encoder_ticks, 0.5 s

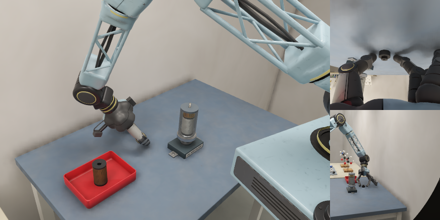R joints -55 53 -19 101 -15 52 50, 573 273 824, 1 -58 -81, 100 2 0, 46, tips 0 -35 176, 30 125 157, 0 34 179, -30 124 157. Torso joints 515. Camera -181 629 1453, 73 -44 -53, -48 -87 5
1424,2650,1826,3197,1881,2640,2618,46,0,-35,176,30,125,157,0,34,179,-30,124,157,515

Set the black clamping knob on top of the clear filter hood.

1421,2652,1827,3194,1878,2644,2616,37,0,-31,176,30,124,157,0,28,178,-30,124,157,515
